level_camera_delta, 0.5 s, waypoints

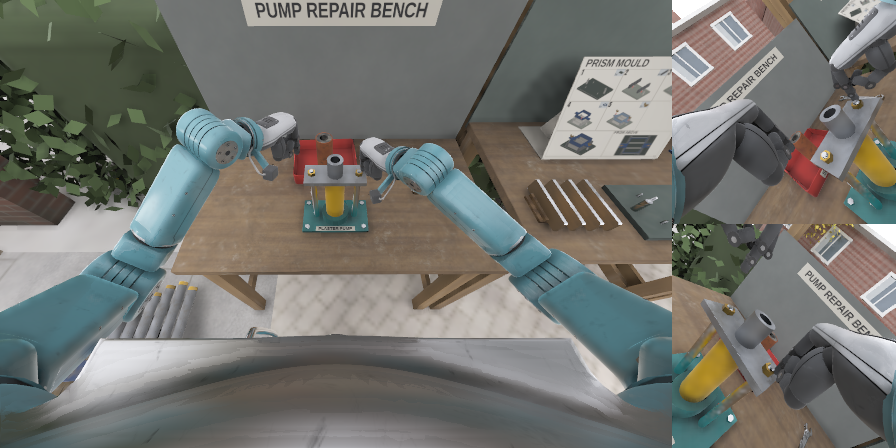R 76 425 436, -12 93 35, -41 -37 83, 0, tips 21 44 80, 17 50 125, 6 44 75. L -98 364 434, 18 93 33, -43 38 -82, 0, tips 21 -44 80, 17 -48 125, 6 -44 74. Base. Head 0 58. Camera 650, 0 85 53, 100 0 0

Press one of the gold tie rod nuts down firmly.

R499493498499500500500t501500500i501494497m500499501 L501500500499500501500t500500500i500500500m500500501 B500500500
